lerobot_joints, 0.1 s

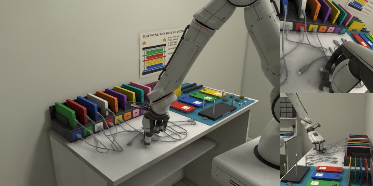R joints -35 22 130 -88 37 135, 525 198 2, 8 13 -99, 81 -59 -2, 1, tips 25 50 154, 26 82 156, 9 62 94, -14 58 84, -30 58 76. Torso joints 518. Base. Camera -288 748 572, 79 -51 -34, -55 -84 -2
{"j1.pos": -34.6, "j2.pos": 21.6, "j3.pos": 130.3, "j4.pos": -88.3, "j5.pos": 36.8, "j6.pos": 135.2, "grip.pos": 0, "thumb_x.pos": 24.7, "thumb_y.pos": 50.0, "thumb_z.pos": 153.7, "index_x.pos": 25.7, "index_y.pos": 82.0, "index_z.pos": 155.9, "middle_x.pos": 8.8, "middle_y.pos": 61.6, "middle_z.pos": 93.9, "ring_x.pos": -13.7, "ring_y.pos": 57.7, "ring_z.pos": 84.1, "little_x.pos": -30.2, "little_y.pos": 57.7, "little_z.pos": 75.9, "t1.pos": 518.2, "forward.pos": 0.0, "left.pos": 0.0, "turn_left.pos": 0.0}

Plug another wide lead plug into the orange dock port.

{"j1.pos": -35.1, "j2.pos": 20.7, "j3.pos": 127.6, "j4.pos": -80.1, "j5.pos": 41.7, "j6.pos": 129.3, "grip.pos": 0, "thumb_x.pos": 24.7, "thumb_y.pos": 54.5, "thumb_z.pos": 152.2, "index_x.pos": 26.7, "index_y.pos": 77.5, "index_z.pos": 154.4, "middle_x.pos": 8.8, "middle_y.pos": 62.1, "middle_z.pos": 90.4, "ring_x.pos": -13.8, "ring_y.pos": 58.4, "ring_z.pos": 81.4, "little_x.pos": -30.2, "little_y.pos": 58.7, "little_z.pos": 72.9, "t1.pos": 518.3, "forward.pos": 0.1, "left.pos": 0.1, "turn_left.pos": 0.0}
